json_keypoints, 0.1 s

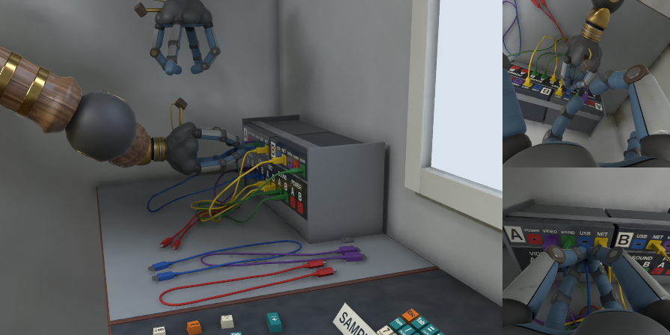R 792 191 951, 100 -1 -7, -6 -75 -66, 1, tips 0 -11 179, 10 0 178, 1 10 179, -11 0 179. L 676 207 1139, 0 0 -100, -92 39 0, 21, tips 0 21 162, 146 0 158, 0 -20 163, -146 0 157. Base. Camera 460 -1056 1209, 27 93 -23, 96 -29 -3
{"right": {"points": [672.0, 192.4, 959.8, 792.3, 198.5, 957.8, 791.0, 182.8, 944.1], "thumb": [0.0, -10.5, 178.6], "index": [9.6, 0.2, 178.3], "middle": [0.5, 9.9, 179.3], "ring": [-11.4, -0.4, 179.1]}, "left": {"points": [675.3, 206.8, 1259.2, 656.5, 214.8, 1139.1, 694.7, 198.6, 1139.2], "thumb": [0.0, 20.8, 162.4], "index": [145.8, 0.0, 157.6], "middle": [0.1, -20.3, 162.6], "ring": [-146.2, -0.1, 157.4]}, "base": [0.0, 0.0, 0.000]}

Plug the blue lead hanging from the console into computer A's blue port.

{"right": {"points": [681.7, 191.4, 960.2, 801.8, 198.7, 957.2, 800.8, 183.5, 944.2], "thumb": [0.0, -0.6, 172.7], "index": [-4.4, 0.2, 169.5], "middle": [0.4, -7.0, 169.3], "ring": [4.6, 0.5, 169.2]}, "left": {"points": [675.2, 207.1, 1259.2, 656.4, 215.1, 1139.1, 694.5, 198.9, 1139.2], "thumb": [0.0, 20.7, 162.4], "index": [146.6, 0.0, 157.4], "middle": [0.1, -20.2, 162.7], "ring": [-146.3, -0.1, 157.6]}, "base": [-0.1, 0.0, 0.000]}
